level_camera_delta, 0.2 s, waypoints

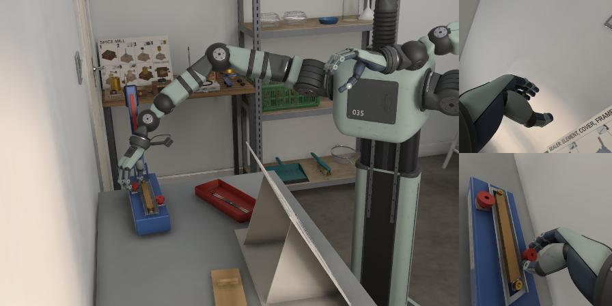R -318 673 1442, 1 100 0, -62 0 -78, 25, tips 13 20 104, 20 58 105, 5 58 105, -8 33 55. L 234 303 1189, -73 64 -24, 60 77 20, 49, tips 12 -8 104, 17 -70 105, 4 -70 105, -11 -71 102. Base. Camera 755, -1 37 93, 100 4 0

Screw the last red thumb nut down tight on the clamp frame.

R500500500500507500494t500502500i500497500m500497500r500500499 L500500500500500500501t500500500i500500500m500500500r500500500 B500500500
